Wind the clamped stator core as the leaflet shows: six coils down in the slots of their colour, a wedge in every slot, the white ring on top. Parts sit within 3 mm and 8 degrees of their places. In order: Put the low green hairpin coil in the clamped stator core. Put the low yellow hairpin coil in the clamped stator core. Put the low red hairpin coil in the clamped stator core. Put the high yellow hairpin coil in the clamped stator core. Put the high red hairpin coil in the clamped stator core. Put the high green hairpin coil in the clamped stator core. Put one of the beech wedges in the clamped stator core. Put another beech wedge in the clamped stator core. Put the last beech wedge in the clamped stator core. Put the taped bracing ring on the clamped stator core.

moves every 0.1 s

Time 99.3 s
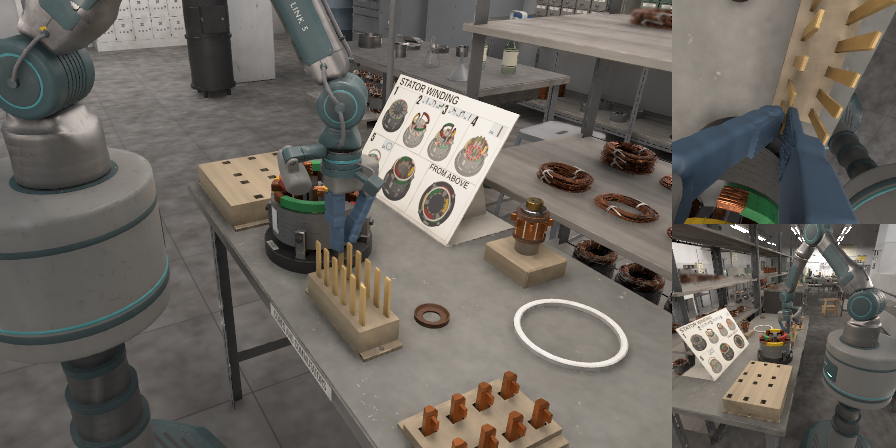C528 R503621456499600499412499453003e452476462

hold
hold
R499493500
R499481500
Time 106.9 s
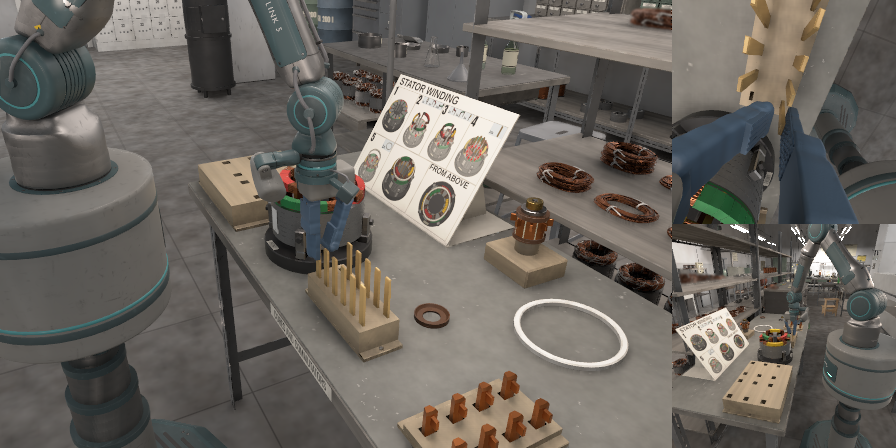C528 R493621450500600500412500453013e449473458

hold
hold
R499499500500500500487
hold
hold
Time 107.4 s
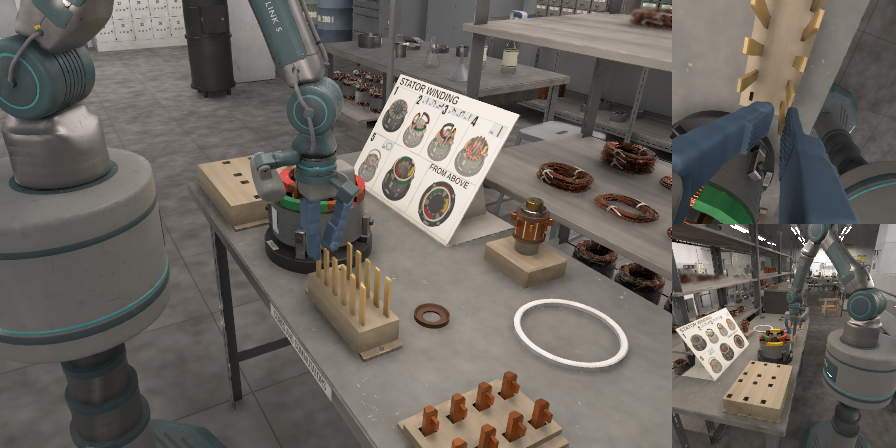C528 R493621450500600500412500453011e449473458

R499498500
hold
hold
R499497500
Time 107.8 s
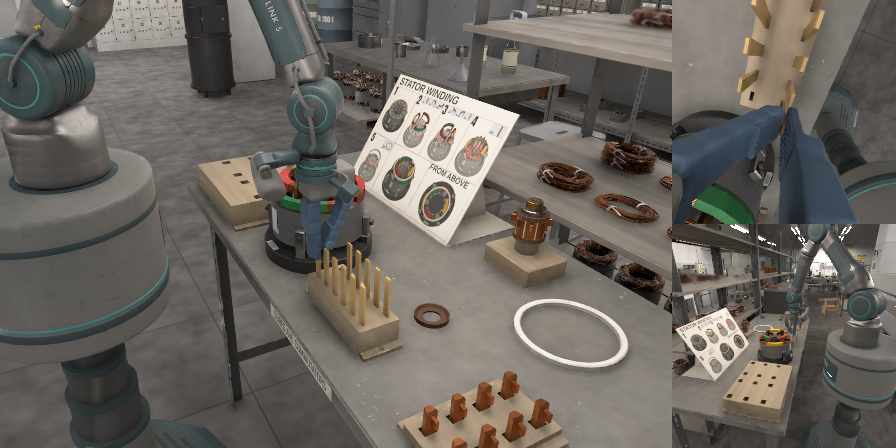C528 R493621450500600500412500453003e448473458

R499487500
R499475500
R498461501
R499453502
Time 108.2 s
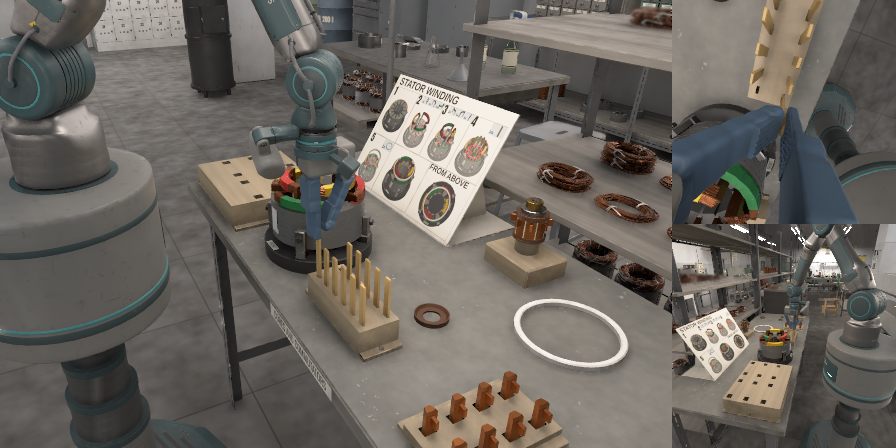C528 R494609451500600500412500453003e442467459

R499450507500498500500
R500451513500496501500
R501455523500494501500
R501461532500492501500
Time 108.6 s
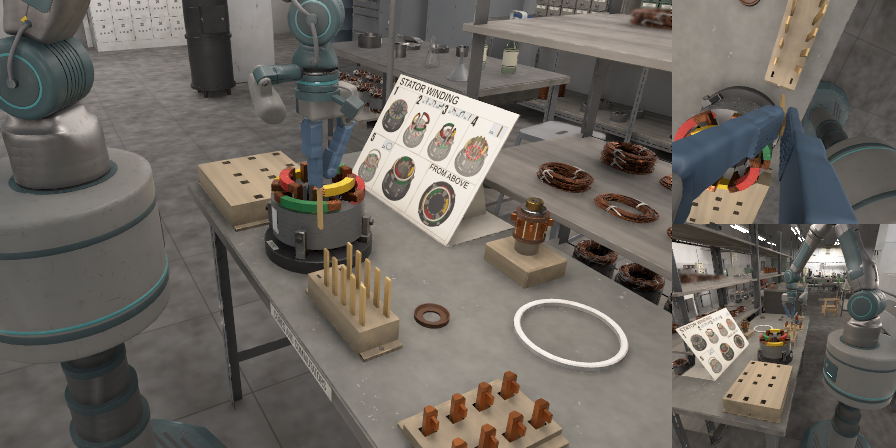C528 R494589458500600499415500447003e428458464

R501469539500489500500
R502474543501488500500
R502480546501487501500
R502484548501487501500
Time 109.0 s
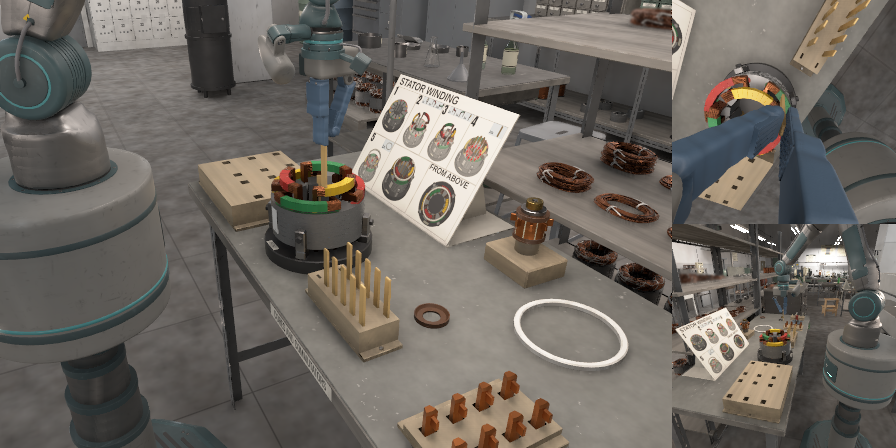C528 R496578477499600499427499432003e422455472

R502489550501487500500
R501492550501487500500
R501499550500487500500
R502507547501487500500
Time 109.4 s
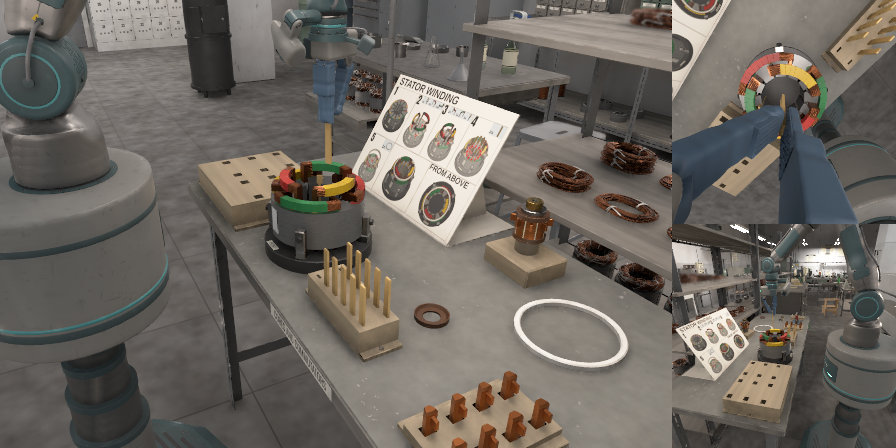C528 R497577499499600498441498419003e422456479

R501518536501490500500
R500526523501494500500
R499529511501497500500
R498526503
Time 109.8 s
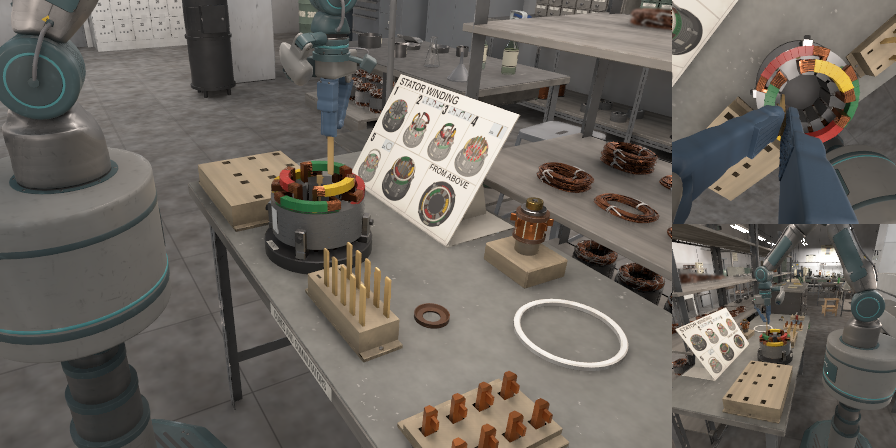C528 R498588508499600499448498415003e430460485

R498515500
R498504500
hold
hold
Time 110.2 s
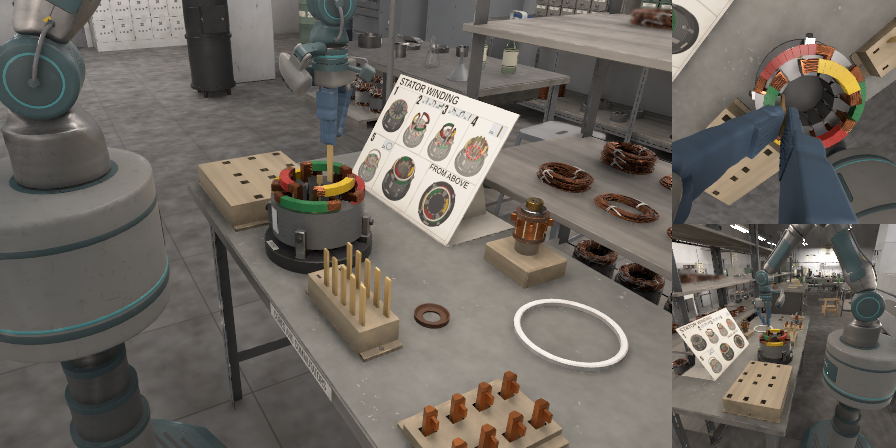C528 R498591508499600499448499415003e432462486

R501501503
R503503505
R502504504
R499503501500500499500
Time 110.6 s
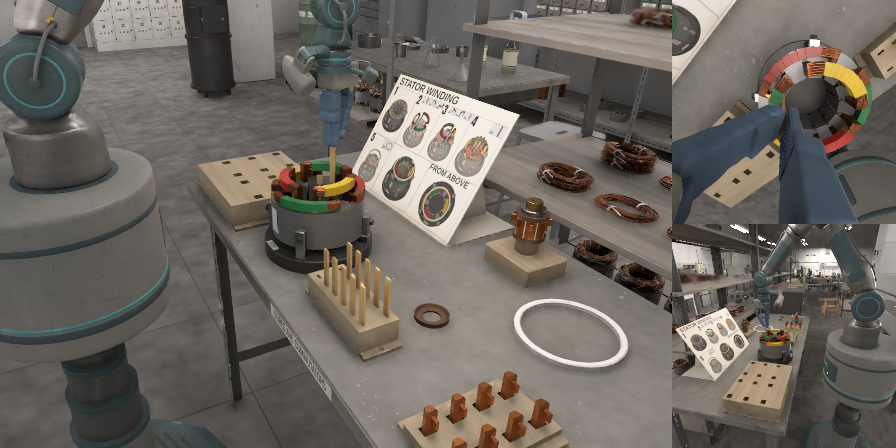C528 R499592510499600499448499415003e433463487

R498503499
R498503499
R499502500
hold
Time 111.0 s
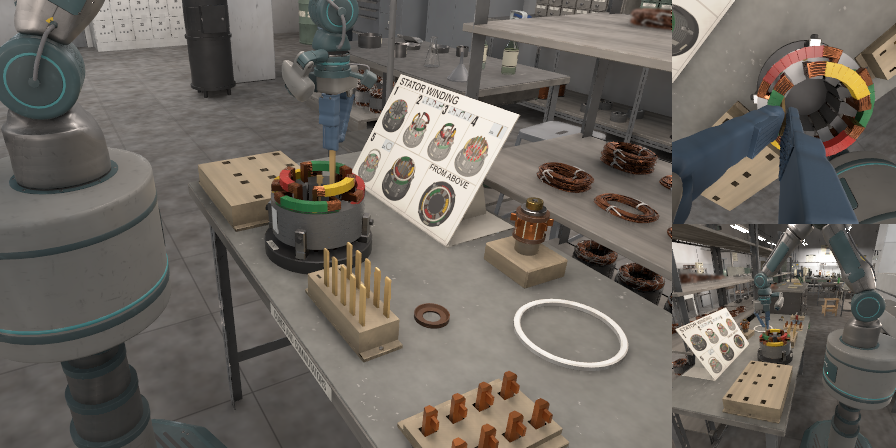C528 R499594509500600499448499415003e434463487

hold
hold
R499512500
R499525500
R499527500
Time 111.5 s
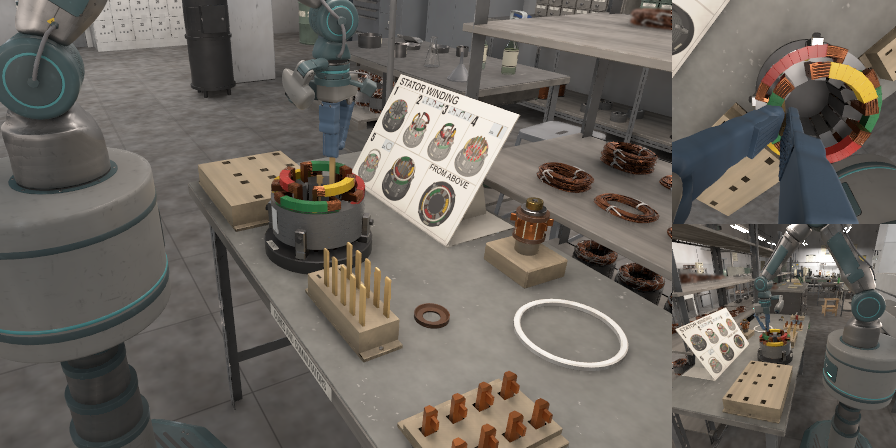C528 R499600509499600499448499415003e437466489

R498518500
R498508500
R498502500
hold
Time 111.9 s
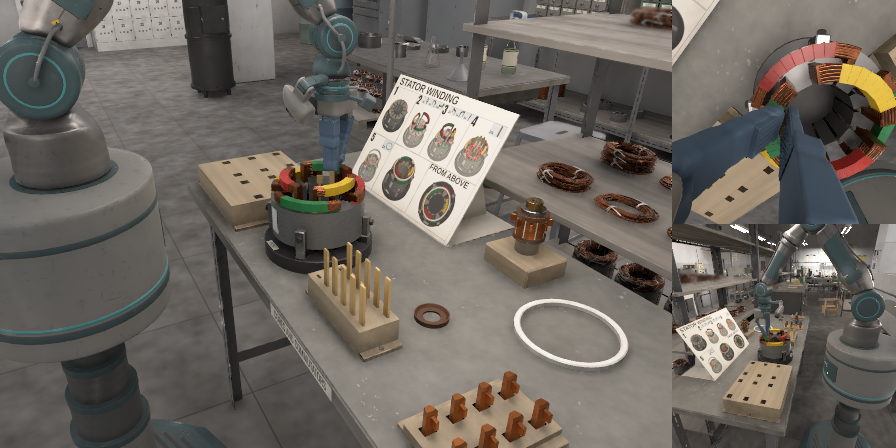C528 R499605509500600499448499415003e440468490

hold
R498499499500500500514
R497497498500500500507
R498489498
R499480498
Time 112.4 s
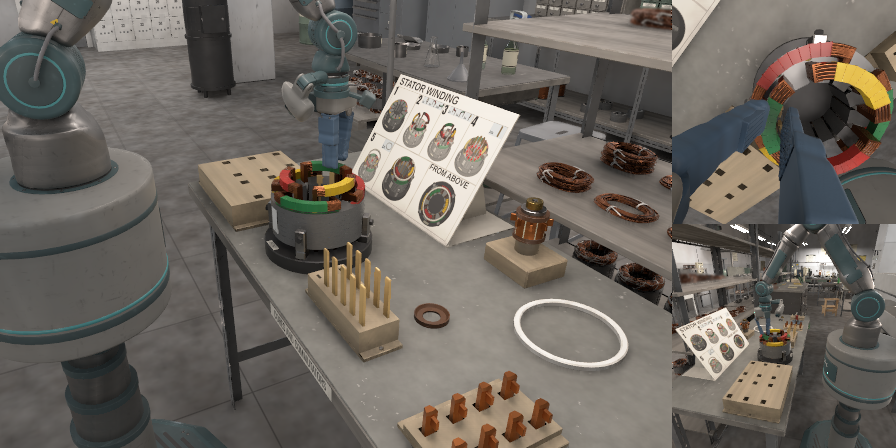C528 R499602509500600499448499415014e439467489

R500474493500502500500
R500472485500504500500
R503478470500508500500
R505487455500511500500
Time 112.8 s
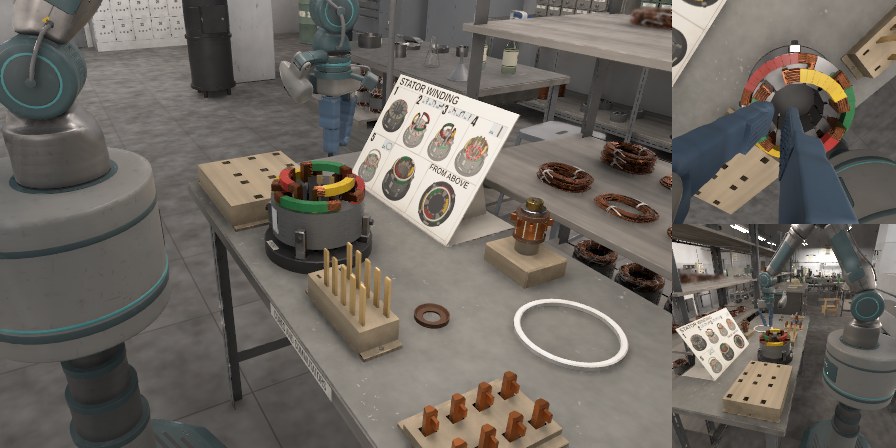C528 R500592499500600499441500420013e433462484

R506495447500513500500
R506500446500514500500
R507504446500514500500
R507507446499514500500
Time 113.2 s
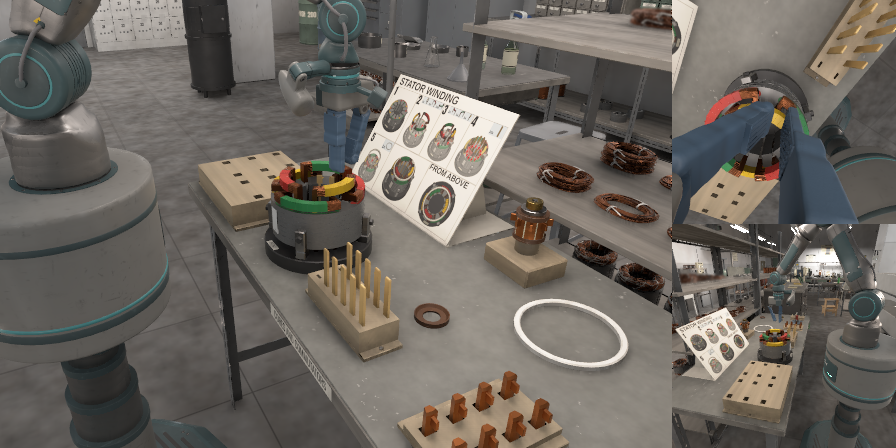C528 R503593475499600501425500433013e435462473

R506512446499514500500
R506517448499513499500
R506524453499512499500
R504531461499510500500
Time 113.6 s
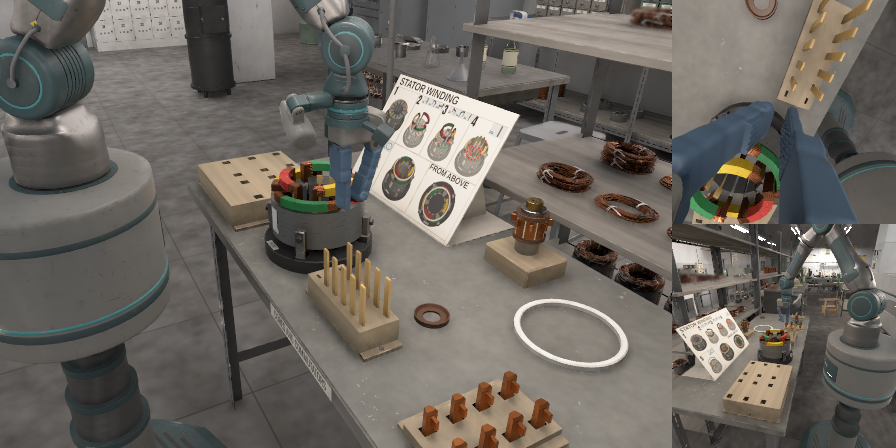C528 R506602454500600501414500449013e441466463

R502538475499506500500
R501541488499503499500
R500536497
R500526500
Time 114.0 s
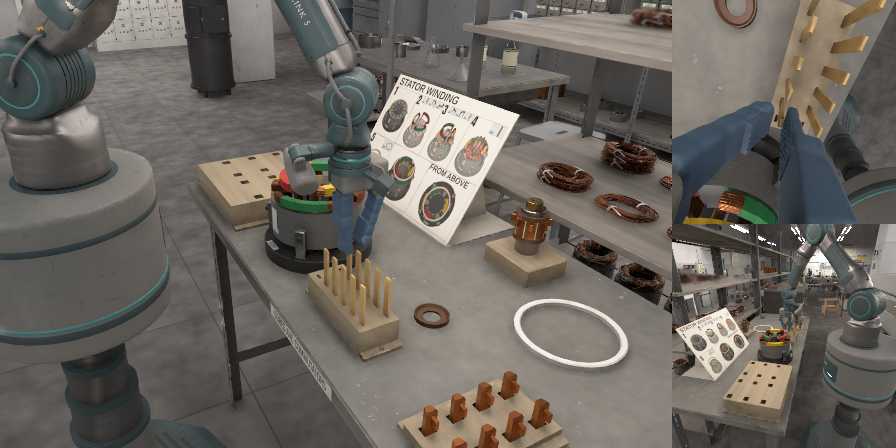C528 R507619449500600500412500452013e451476458

R500513501
hold
hold
hold
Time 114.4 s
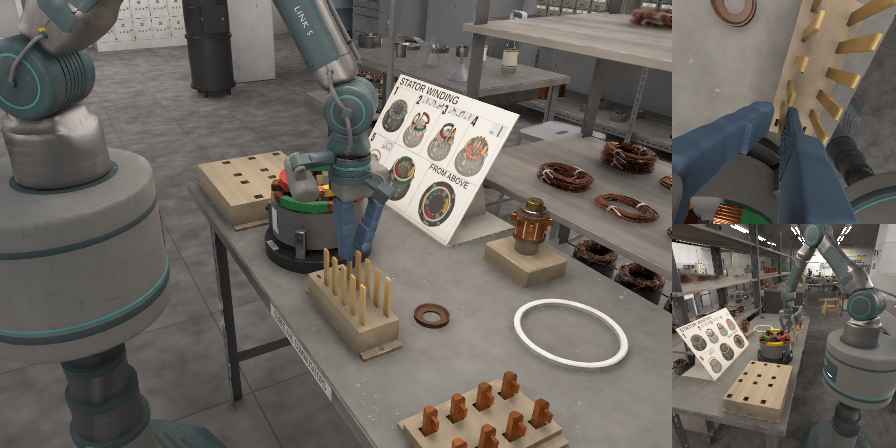C528 R507621449500600500412500452013e453478458

R499499500500500500487
hold
hold
hold
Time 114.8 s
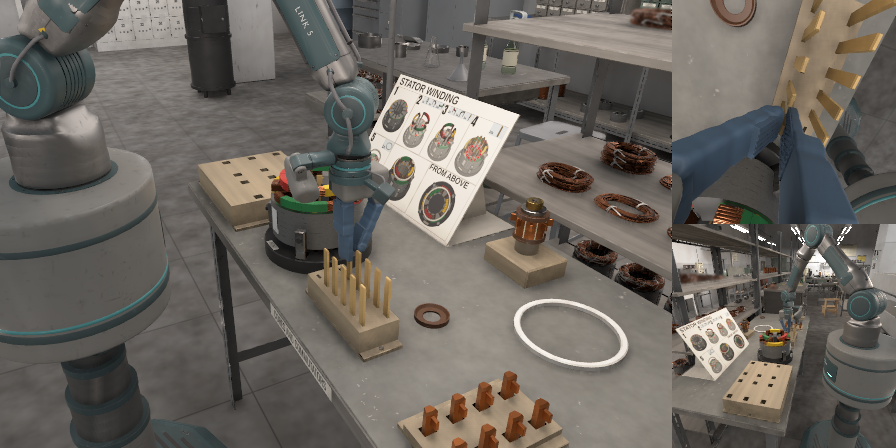C528 R507621449500600500412500452003e454478458

R498496500
R498485500
R499471500
R499457500
